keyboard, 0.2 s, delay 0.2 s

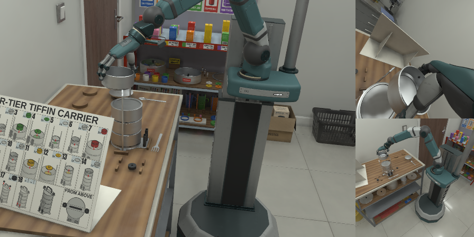R -178 453 1205, -16 99 -1, -78 -14 -61, 96, tips 16 -18 119, 21 109 121, 4 103 126. Base. Camera 1620, 3 45 90, 100 -6 0

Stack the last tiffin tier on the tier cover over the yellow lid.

> d8 f16 l1 x2
